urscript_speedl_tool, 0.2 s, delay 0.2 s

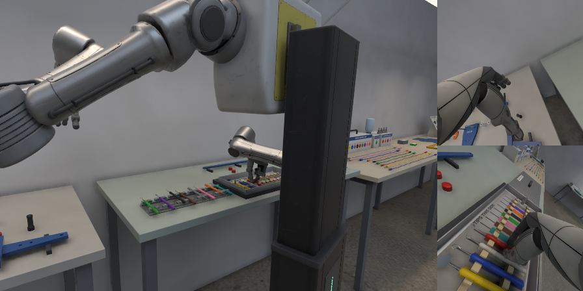R 170 383 1183, -10 99 -3, 81 10 58, 2, tips 17 38 133, 17 66 136, 7 47 73, -11 45 65. L -438 87 787, 0 100 0, 77 0 -64, 104, tips 9 10 133, 25 -112 135, 6 -113 135, -11 -113 131. Base. Camera 1261, 0 18 98, 100 -2 0

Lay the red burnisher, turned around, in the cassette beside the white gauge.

speedl(in_tool([0.005, -0.025, -0.113, 0.00, -0.02, -0.22]), a=5) # right
rq_move(234) # right
set_thumb([0.000, 0.000, 0.000]) # right
set_index([0.000, 0.000, 0.000]) # right
set_middle([0.000, 0.000, 0.000]) # right
set_ring([0.000, 0.000, 0.000]) # right
speedl(in_tool([-0.002, 0.000, 0.001, 0.00, 0.00, 0.00]), a=5) # left
rq_move(0) # left
set_thumb([0.000, 0.000, 0.000]) # left
set_index([0.000, 0.000, 0.000]) # left
set_middle([0.000, 0.000, 0.000]) # left
set_ring([0.000, 0.000, 0.000]) # left
set_base([0.000, 0.000, 0.00])
